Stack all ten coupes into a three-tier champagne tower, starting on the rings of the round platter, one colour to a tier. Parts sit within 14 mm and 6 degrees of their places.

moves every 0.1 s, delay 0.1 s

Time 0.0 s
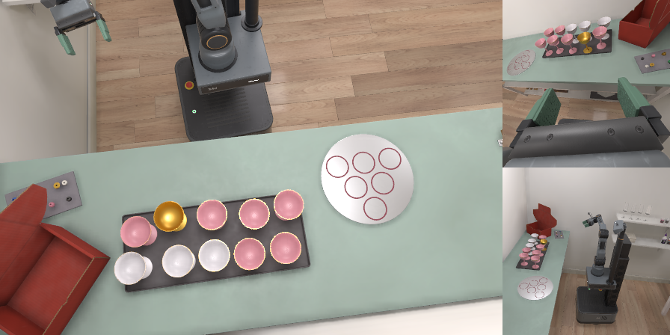C575 R388710392535543417407508465094e453699453

hold
R500498500
R500494500e500494500
R500489500e500487500
R500483500e500482500
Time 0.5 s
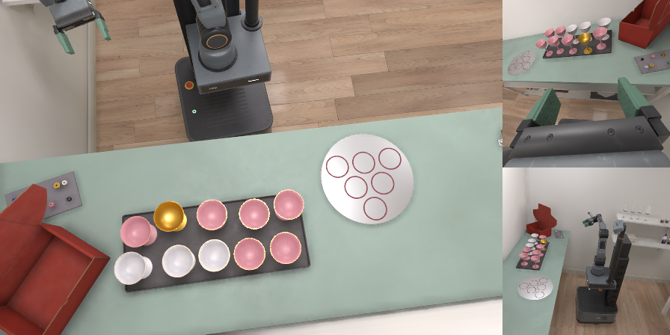C575 R388708392535543417407508465094e453698453

R500478500e500480500
R500474500e499479500
R500476500e500479500
R500479500e500479500
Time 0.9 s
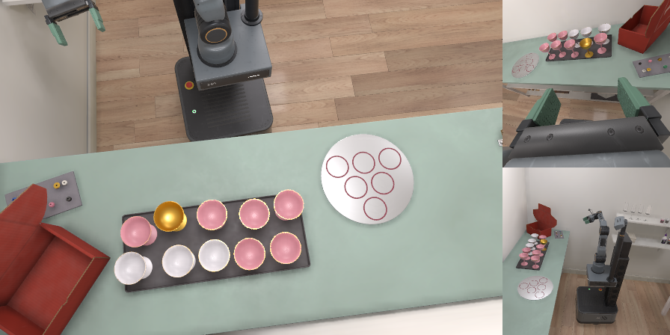C575 R388698392535543417407508465094e452690453

R500479500e500479500
R500478500e500479500
R500479500e500479500
R500479500e500479500
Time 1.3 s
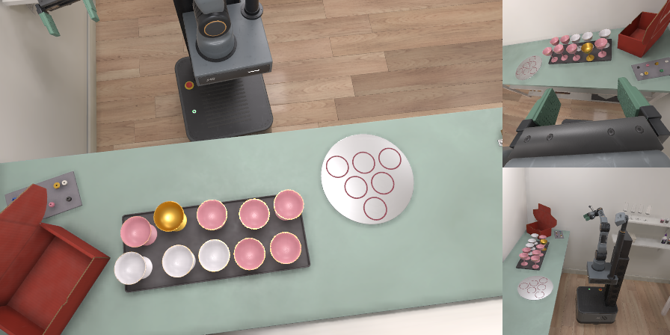C575 R388688392535543417407508465094e452680453

R500480500e500479500
R500480500e500479500
R500480500e500479500
R500480500e500479500
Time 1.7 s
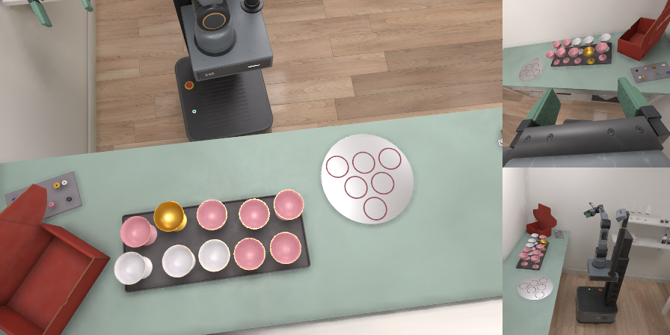C575 R388679392535543417407508465094e452671453

R500479500e500479500
R500479500e500479500
R500479500e500479500
R500482500e500479500
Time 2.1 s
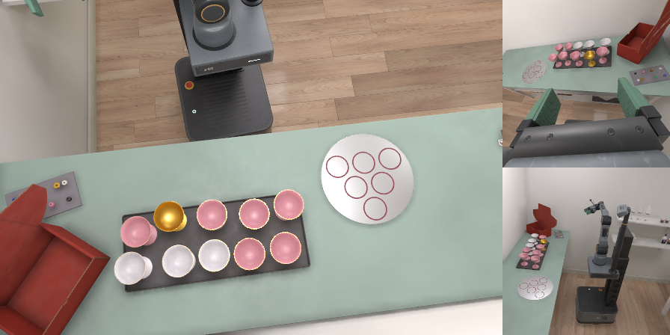C575 R388670392535543417407508465094e452662453

R500487499e501480500
R500492499e501488500
hold
hold
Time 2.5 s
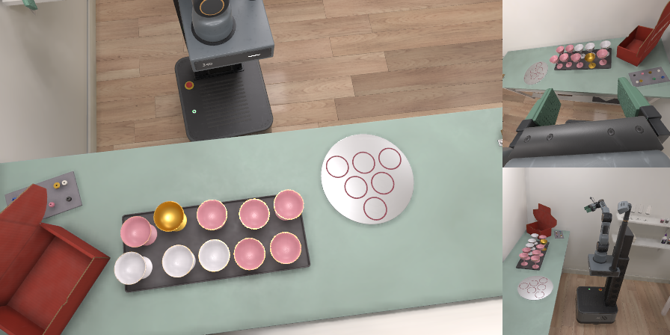C575 R388665392535543417407508465094e453654453

hold
hold
hold
B507500497
B520500492
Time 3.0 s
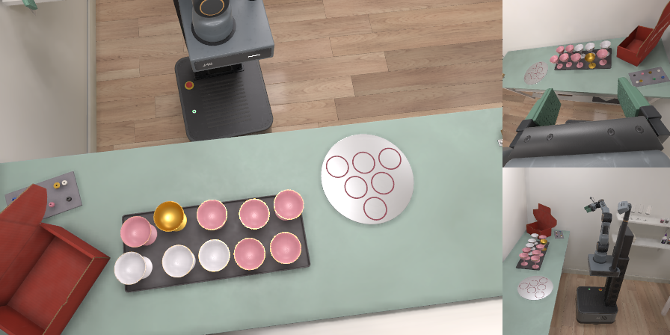C575 R388665392535543417407508465094e453654453

B535500485
B546499480
B552499477
R500500500 B552499478
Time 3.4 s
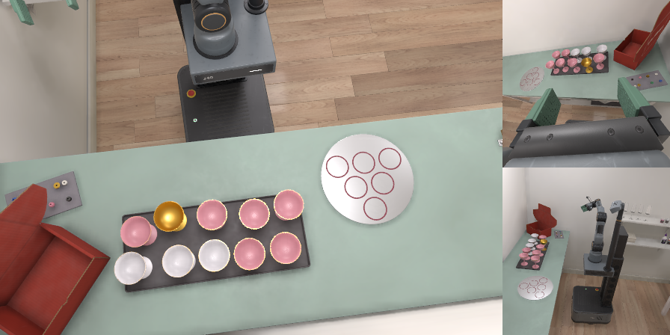C575 R388665379531543415405508470094e455654440

B548499481
B538499484
B523500491
hold
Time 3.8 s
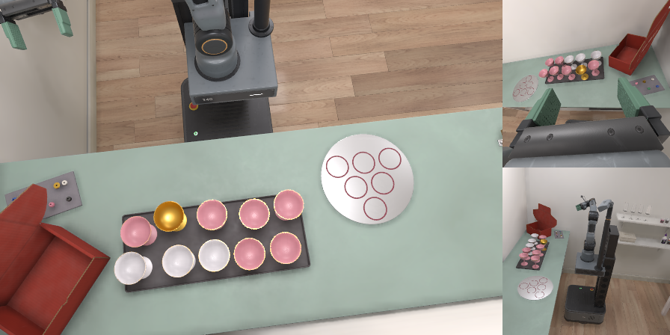C575 R386665364526543414404509475094e456654420

hold
hold
hold
hold
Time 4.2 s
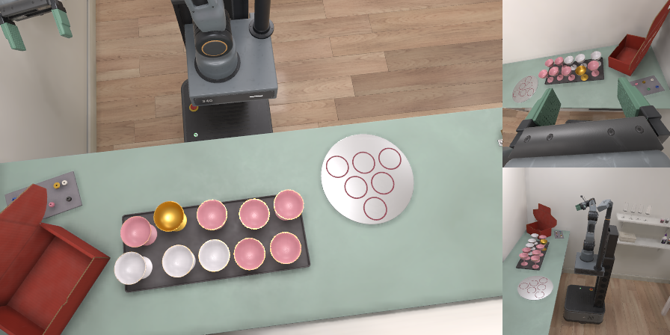C575 R386665364526543414404508475094e457654418

hold
R504501496499502499460
R510503490498504498460
R520506483497507497460
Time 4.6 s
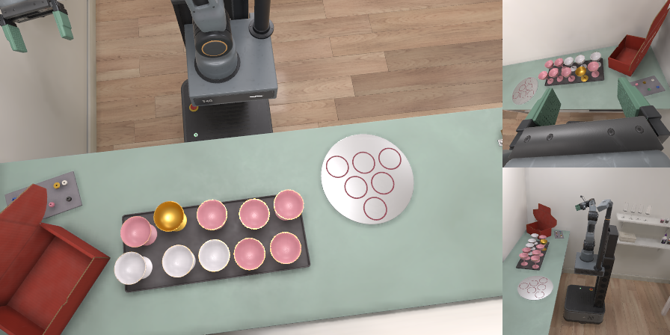C575 R387665363525542413403509477094e458654418

R528509476496511495460
R535511472495512494460
R539513472494512493460
R540514473495511493460
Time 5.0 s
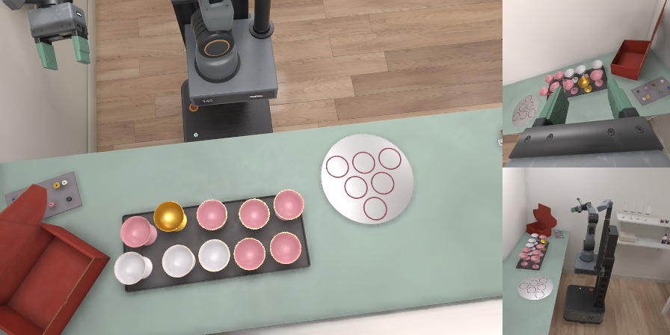C575 R401670352514534407402516492060e473653421

R542514475496509493465
R543515477496506493500
R545515478496504493500
R546515480498501493500
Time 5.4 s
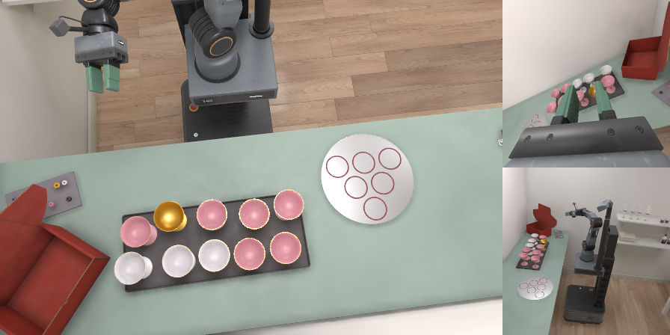C575 R419677341505527404404526502024e488656431

R543514483499499494500
R525508490499500496500
R508502497
hold
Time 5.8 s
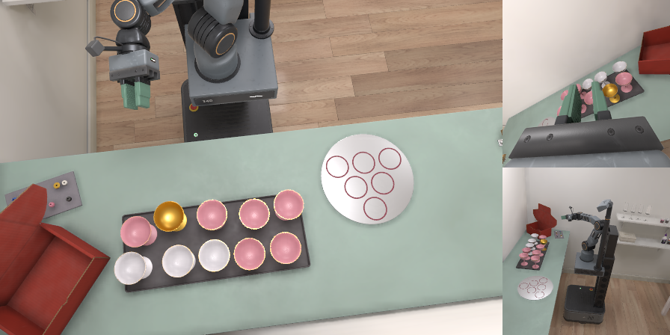C575 R434681335506524403406534503021e491660442

R500500500500499500500
hold
hold
R500501494500500499500
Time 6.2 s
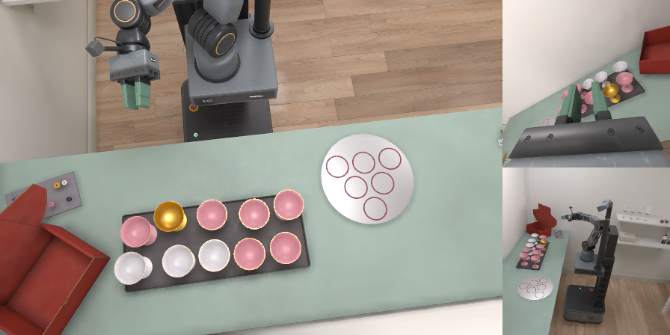C575 R434681335507524403406534502021e491660442

R501503486501501497500
R504507475502503494500
R508511466502503492500
R513516461504504491500
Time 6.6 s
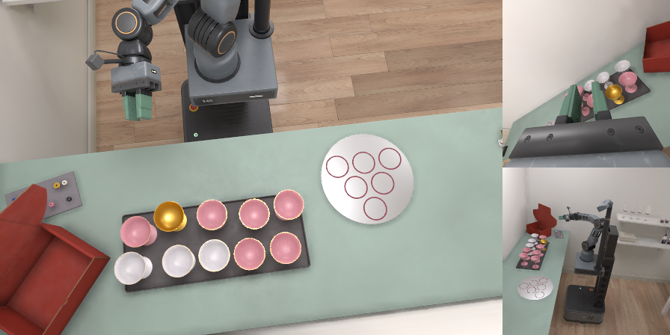C575 R435683327506526404408540505021e486658441

R517519459505505491500
R522522460506505492500
R525524463506504492500
R529526467507504493500
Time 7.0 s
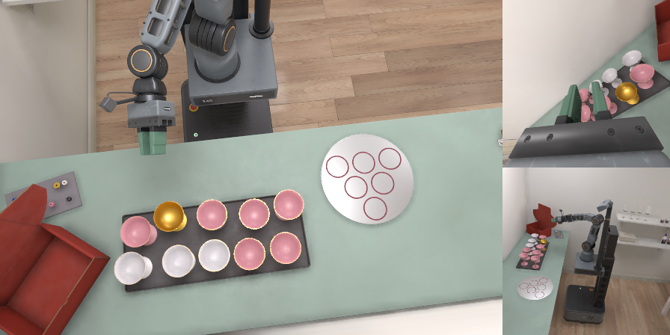C575 R443693309503533406415551515021e474654433

R532527471508504495500
R534528474508505496500
R536529478508505496500
R538530483508504497500
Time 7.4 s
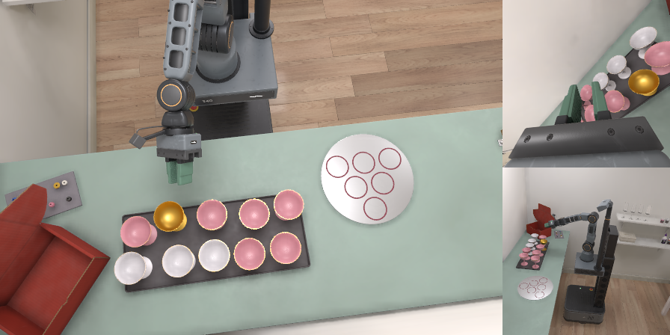C575 R457705296500544410421555527021e468653421

R538530486508504498500
R539530490508504499500
R540530494508503501500
R541530498508503502500
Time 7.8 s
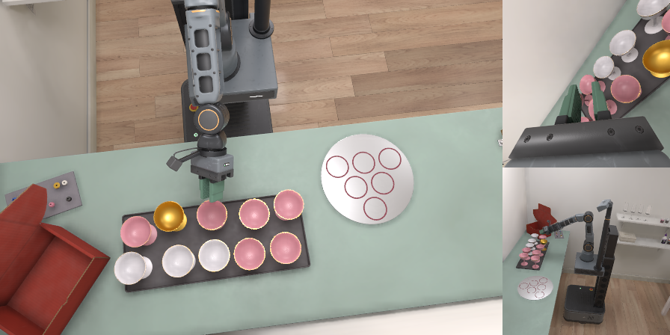C575 R475718291495555416424552539021e468654410

R541530501508504502500
R540530505508504502500
R540529509508503503500
R539529512507503505500
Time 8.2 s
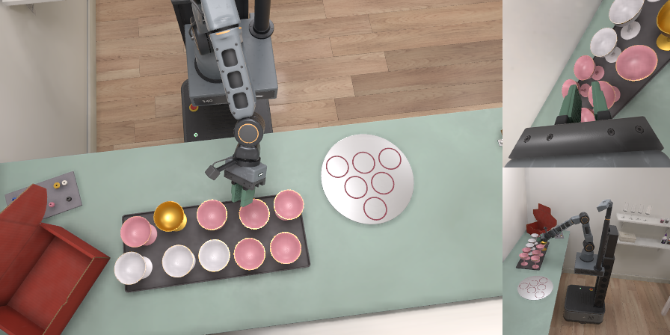C575 R493732292488564424425544549021e474656400

R539529515506503506500
R538528518506503506500
R536526521506503506500
R530522521505502506500
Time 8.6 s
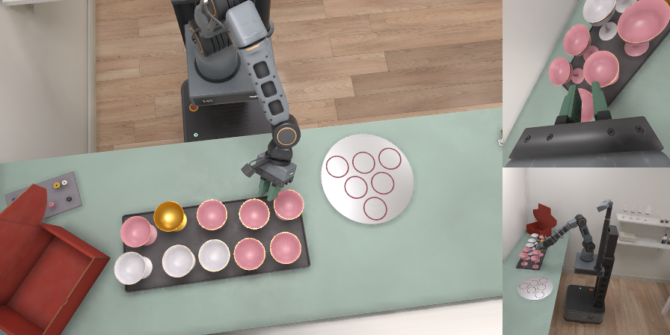C575 R510744299479570432424532557021e483659392

R524518519504502506500
R516512513502501504500
R510507508501500502500
R504503504501500501500
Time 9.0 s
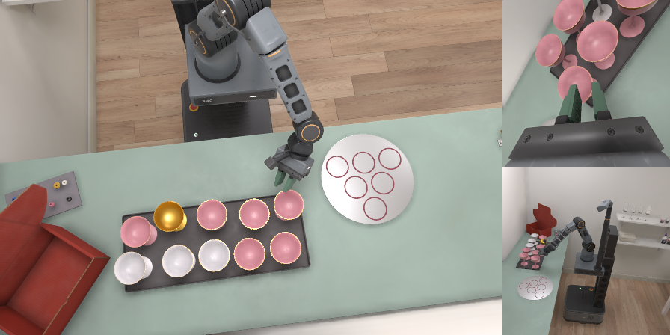C575 R519751306472571436423523560021e491663390

hold
hold
hold
R498506498500499500500
R496513495500498500500
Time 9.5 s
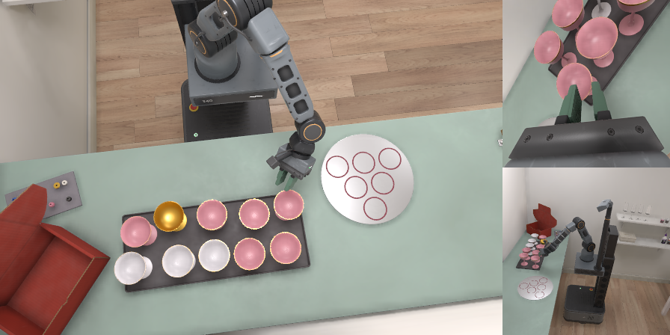C575 R520752307471571436423522560021e492663390

R493519489
R491522485
R492520484
R494515487500501500479
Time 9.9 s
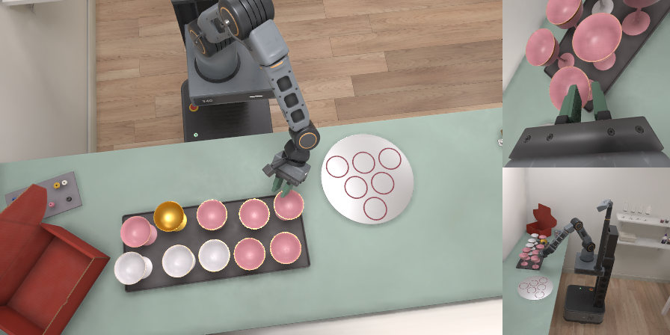C575 R517759302472571436422522559021e494666384

R495509492500502500500
R497506495
hold
hold
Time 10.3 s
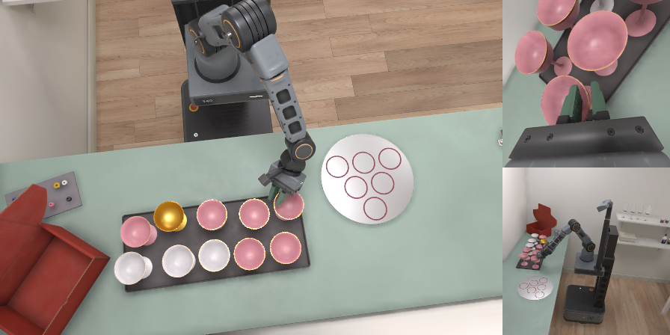C575 R515764298471572436423522560014e495670380

hold
hold
hold
R500496500
R501490500
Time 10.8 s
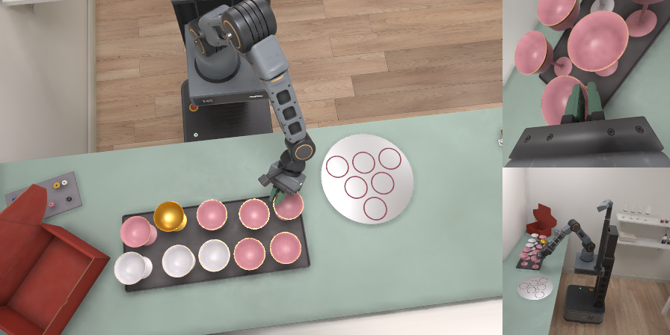C575 R515764298471571436423522560010e495670380

R504482501499499500500
R510477504499497500500
R523477509500493500500
R535479513500490499500
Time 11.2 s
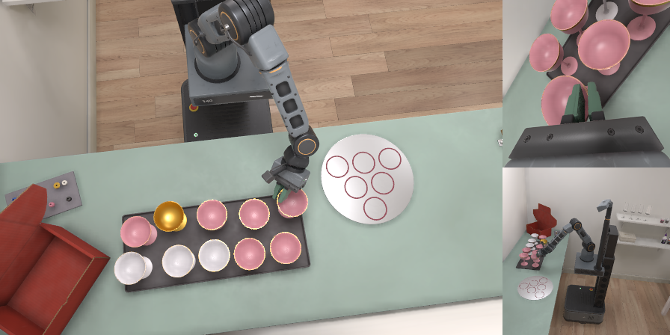C575 R519756299473571435421522557010e494667383

R543485516500488500500
R547491517500487500500
R549495518499487499500
R549497519499487499500
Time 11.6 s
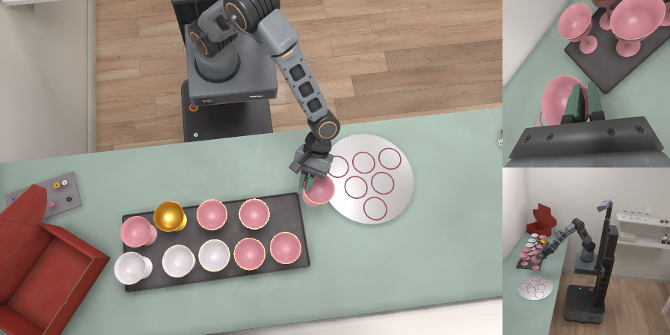C575 R538751306486571431412522542010e496665389

R549499519500487500500
R549501518500488500500
R549501519500488500500
R548501519500488500500
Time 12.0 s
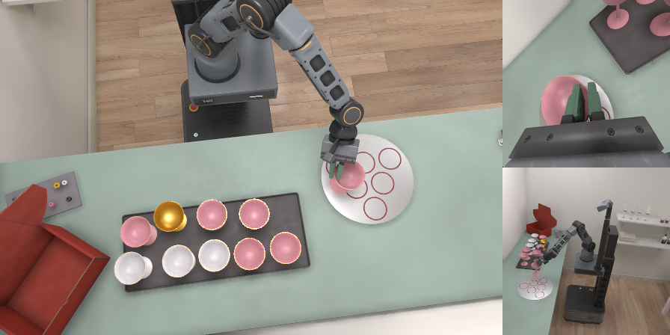C575 R560751315499571430405522524010e503667392

R548501519500488499500
R549501519500489499500
R549501519500489500500
R548501519500489500500
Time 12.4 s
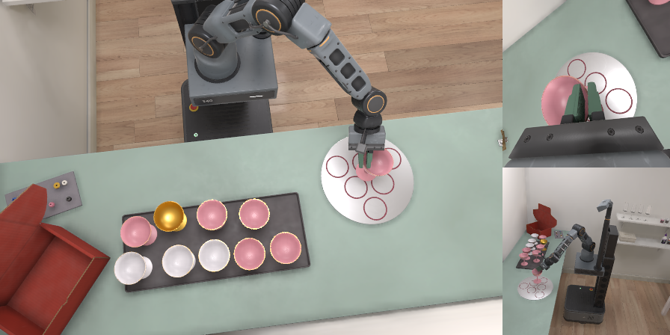C575 R582751323511571431403522507010e512672394

R546502519500490499500
R544505518500491499500
R536509514500492499500
R526512510500494499500
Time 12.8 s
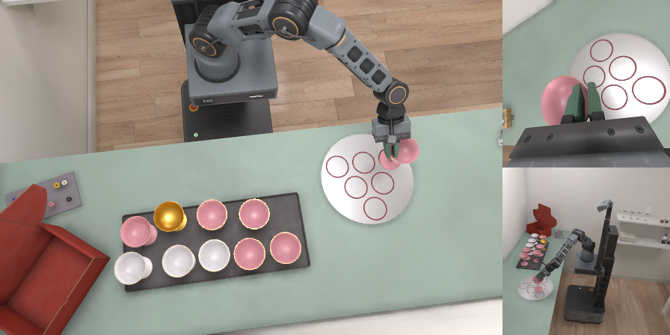C575 R602753331521571433403522493010e521679395

R514511505
R506509502500499500500
R501505501
hold
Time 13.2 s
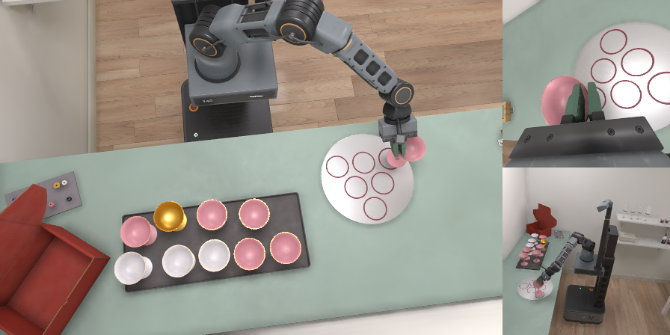C575 R608758333524571434403522489010e526684395

hold
hold
R498504502
R497508505
R497511505500499500500
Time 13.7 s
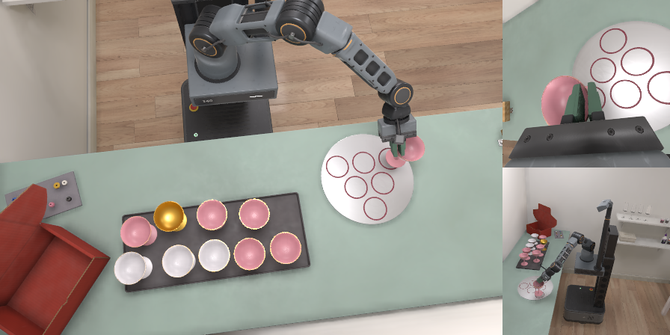C575 R608759334524571434403522489010e526684395

R498512503
R499509501
R500505500500500500511
R499503500
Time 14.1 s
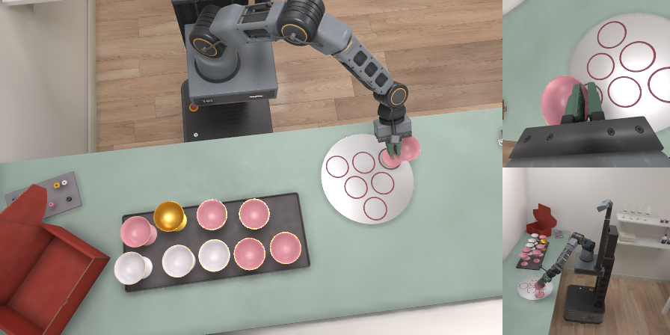C575 R607764335525571434403522488010e526685395

hold
hold
hold
hold
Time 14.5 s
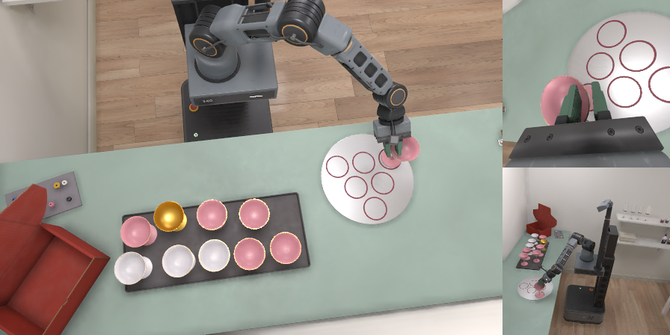C575 R607764335525571434403522488021e527686395

R498494502
R496487505501500500500
R492481506
R487479502500501500500
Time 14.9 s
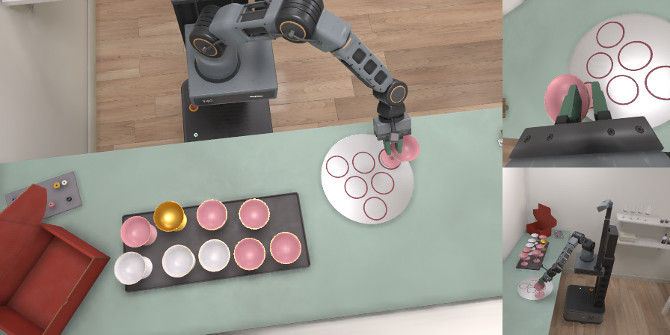C575 R605761337525572435403523488021e525683396

R476481493500504500500
R466485483500507500500
R460490476499510500500
R457495471499512500500
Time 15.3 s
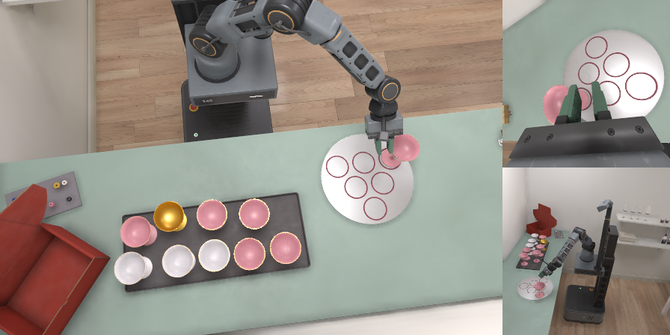C575 R593753332520571433403523495021e518676397

R457499469500513500500
R457500468499514500500
R457500468499514501500
R457500468499514501500
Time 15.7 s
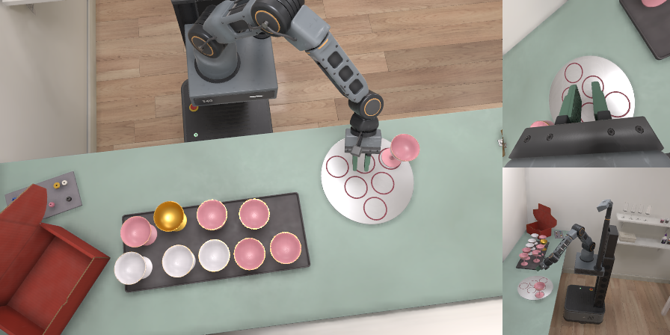C575 R574752318506570429404523515021e511672393

R457501468499514500500
R457501469499513500500
R457501469499513501500
R457501469499514501500
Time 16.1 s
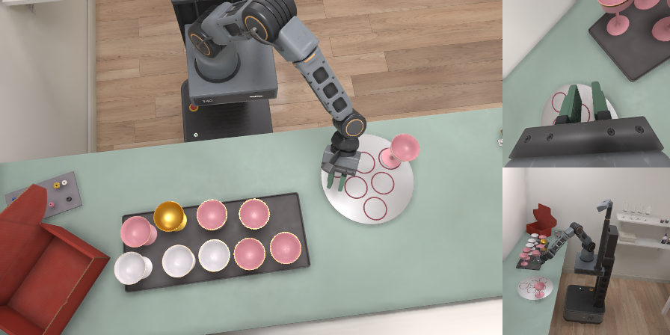C575 R555753304491570429409523534021e506671387

R457501469500514500500
R457500469500514500500
R457500469499514501500
R459501470499513501500
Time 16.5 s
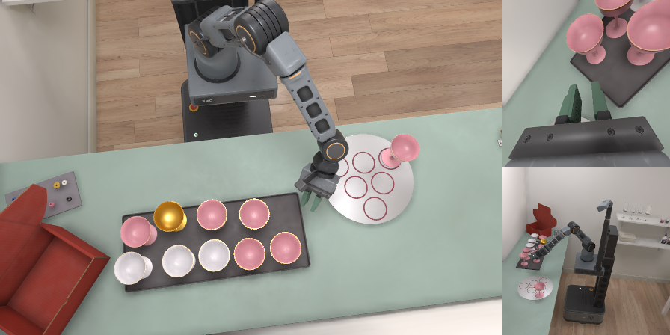C575 R535753291476569432418523553021e502673380

R463500473499511501500
R469500478499510501500
R479500485499507500500
R488500491500504500500
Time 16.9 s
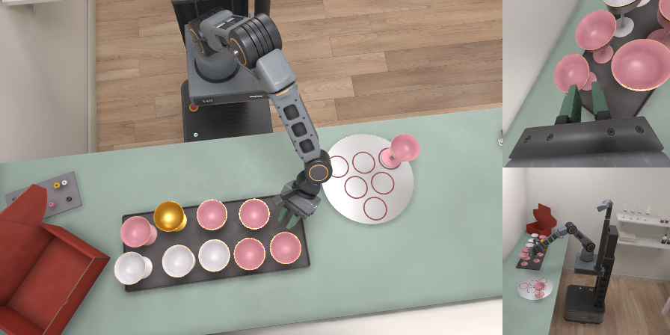C575 R520753280464568436428522565021e498676373

R494500496
R498500499
hold
hold
R499504495499499500500
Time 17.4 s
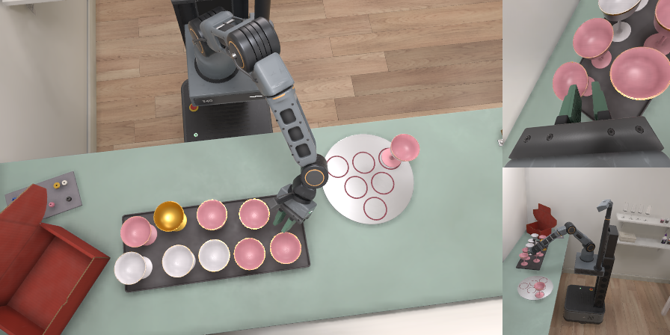C575 R518753278462568437429522567021e498677372

R497509490499498500500
R493515484
R490518482
R490517483
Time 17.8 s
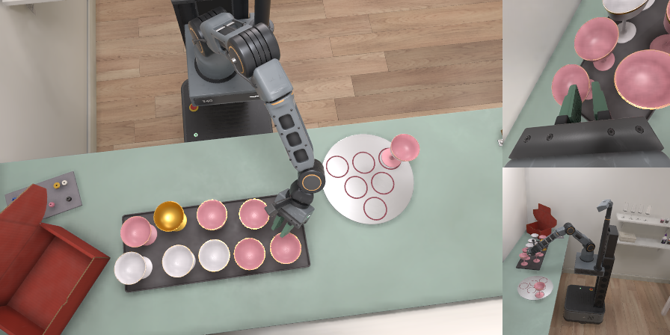C575 R516757274463568436428523565021e498680368

R492514487499501500479
R495509491
R497506495
R499502498500500500500
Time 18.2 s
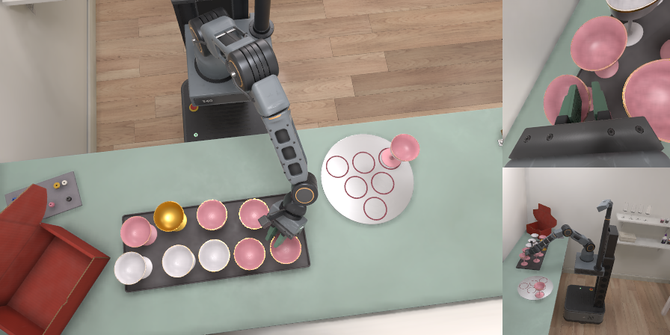C575 R513763268463567436429523566021e497685363

hold
R500500500
hold
hold
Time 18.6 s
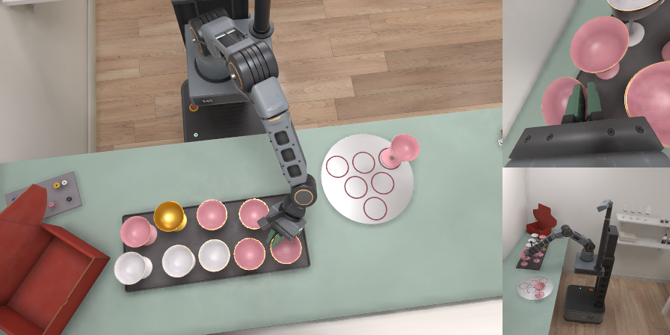C575 R512764267463567436429523566008e497686363

hold
R500495500
R501490500
R504483502500498500500
R509477505500497500500
R520476511500495500500
